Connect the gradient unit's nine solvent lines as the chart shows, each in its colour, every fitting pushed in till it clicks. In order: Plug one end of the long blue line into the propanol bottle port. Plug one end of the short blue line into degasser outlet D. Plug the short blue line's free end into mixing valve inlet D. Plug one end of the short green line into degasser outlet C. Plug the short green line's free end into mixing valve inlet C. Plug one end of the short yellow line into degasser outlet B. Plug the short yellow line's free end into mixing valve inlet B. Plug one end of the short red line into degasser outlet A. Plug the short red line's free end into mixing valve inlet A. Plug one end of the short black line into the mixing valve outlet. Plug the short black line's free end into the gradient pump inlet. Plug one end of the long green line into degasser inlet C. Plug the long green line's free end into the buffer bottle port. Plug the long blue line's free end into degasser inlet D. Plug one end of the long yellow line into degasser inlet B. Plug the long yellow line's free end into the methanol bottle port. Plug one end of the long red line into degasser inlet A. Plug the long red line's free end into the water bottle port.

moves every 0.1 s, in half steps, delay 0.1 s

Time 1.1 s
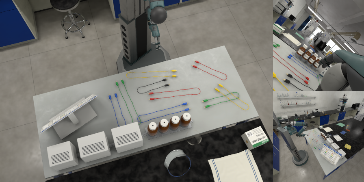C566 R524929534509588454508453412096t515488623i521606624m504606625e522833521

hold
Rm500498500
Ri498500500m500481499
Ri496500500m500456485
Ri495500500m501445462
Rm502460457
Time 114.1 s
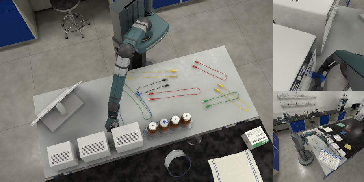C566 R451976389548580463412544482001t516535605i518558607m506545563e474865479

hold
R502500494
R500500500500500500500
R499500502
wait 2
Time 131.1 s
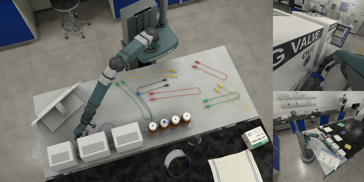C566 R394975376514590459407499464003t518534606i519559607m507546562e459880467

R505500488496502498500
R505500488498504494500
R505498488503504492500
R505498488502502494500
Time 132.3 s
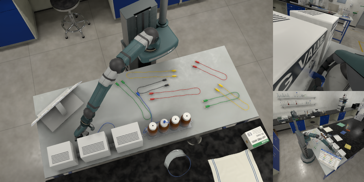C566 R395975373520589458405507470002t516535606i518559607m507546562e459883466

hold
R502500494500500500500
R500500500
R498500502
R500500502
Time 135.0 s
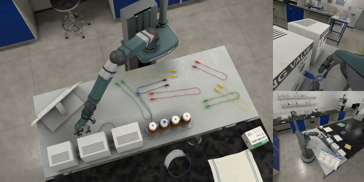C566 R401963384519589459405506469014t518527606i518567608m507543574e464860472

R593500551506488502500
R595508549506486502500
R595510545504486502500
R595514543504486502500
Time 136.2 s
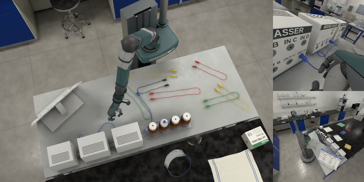C566 R452969410522593470416502445014t518527606i518567608m507543574e481841477

hold
hold
hold
B496500504
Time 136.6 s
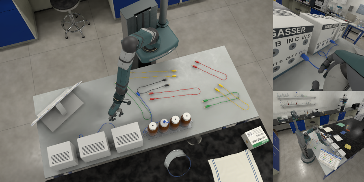C566 R453969410523593470417503445014t518527606i518567608m507543574e481841477

B485500516
B470499533
R500498504500498500500 B455498552
R502498504 B446497562
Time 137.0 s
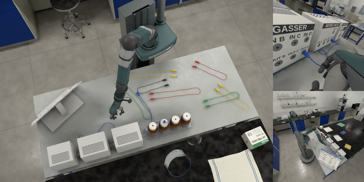C566 R457969416525593472421503439014t518527606i518567608m507543574e480841485

B443496565
R500500500 B445496562
B453497552
B466498537
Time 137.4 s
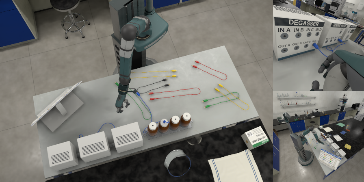C566 R466969429529593477432503427014t518527606i518567608m507543574e478841500

B482498521
R501502496 B495499511
B503499512
B505499523
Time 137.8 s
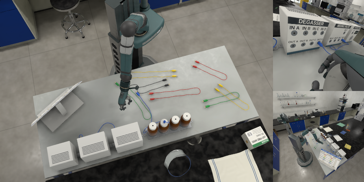C566 R470969432530593478436503423014t518527606i518567608m507543574e478841503

B507499537
B509499550
R502500501 B511499560
B512499568
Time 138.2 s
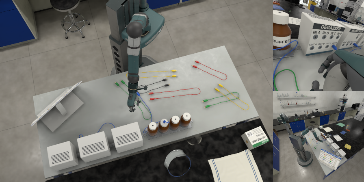C566 R489969429532593482445503416014t518527606i518567608m507543574e487841501

R502500501 B513499575
B513500580
B514500583
B514500582
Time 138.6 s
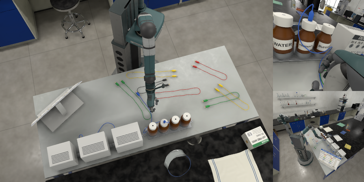C566 R524969430535593489464503407014t518527606i518567608m507543574e506841501

B514500580
B513500576
B512500569
B510500560
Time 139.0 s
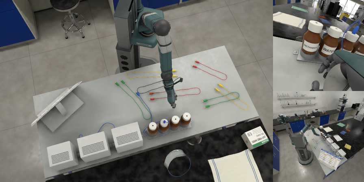C566 R562969441537593498488503401014t518527606i518567608m507543574e530841506

B508499550
B507499538
R499498498 B505499524
R499500498 B502499512
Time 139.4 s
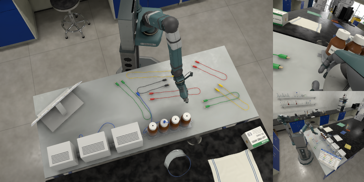C566 R578969449537593502498503400014t518527606i518567608m507543574e539841509

R497500499
hold
hold
hold
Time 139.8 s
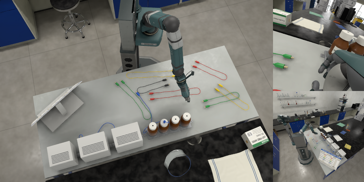C566 R579969450537593502500503400014t518527606i518567608m507543574e540841510

hold
hold
hold
R540494498499488503500 B500500500
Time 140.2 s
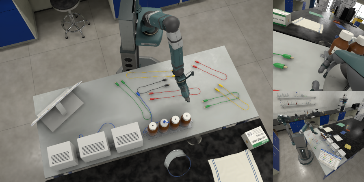C566 R579969449537593502499503400014t518527606i518567608m507543574e540841510

R580490495497478506500
R604492493497472506500
R607500494497472506500
R604516496497474506500
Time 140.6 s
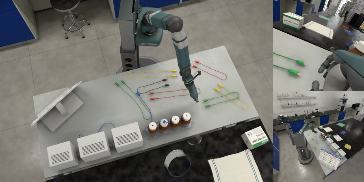C566 R595968448532595506514501401014t518527606i518567608m507543574e546843511

R595534496497476506500
R563550498496482505500
R532556500497490502500
R510538501
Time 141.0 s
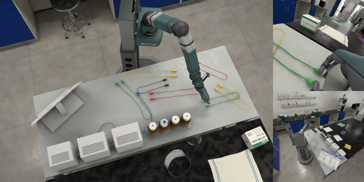C566 R611977447526596508529500404014t518527606i518567608m507543574e556854508

hold
R499502503500500500500
hold
R500502500
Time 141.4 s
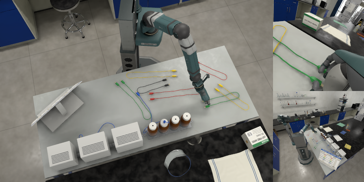C566 R611979448526596508530500405014t518527606i518567608m507543574e557855507

R500508500
R500516500
R500526500
R500530500
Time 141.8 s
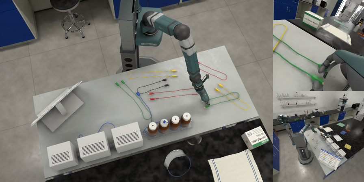C566 R611982448526596508530500405014t518527606i518567608m507543574e557857507

R498528501
R498520501t500505500i500495500
hold
Ri501495500
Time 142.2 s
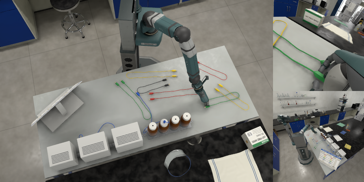C566 R611986448526596508530500405009t518530606i518564608m507543572e559861505

R501508502i500501500
Rt500501501
Rt500502501
Rt500503500
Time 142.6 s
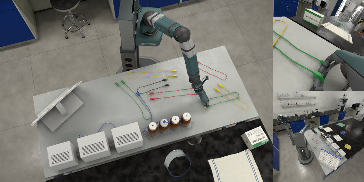C566 R611986447526596508530500405006t518533606i518565608m507543572e559861505

Rt500503500
Rt500503500
Rt500499499i500498499
Rt500501499i501496499m500500499
R501508502m500500497
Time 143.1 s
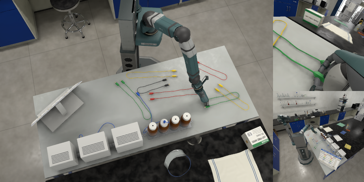C566 R611986447526596508530500405005t518534606i518564608m507543572e559861505

Rt500502499m500500497
Ri500498499m500500497
R501506502499498503500m500500497
R501504502495484512500t500502500m500500497
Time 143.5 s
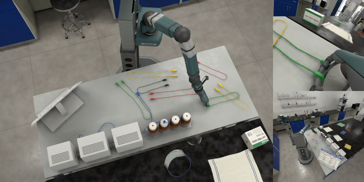C566 R611986447526596508530500405004t518534605i518562607m507544568e559861505

R501504502491472521500m500500497
R503502501489464525500
R503502501487460526500
R503502501484460525500
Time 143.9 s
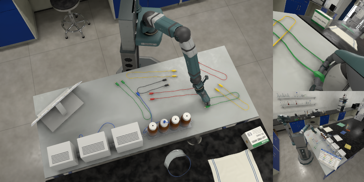C566 R611986447511599505548499413003t519534605i518562606m507544565e559861506

R501502502483460523500
R501502502482460522500
R501504502481460523500
R501504502480460521500
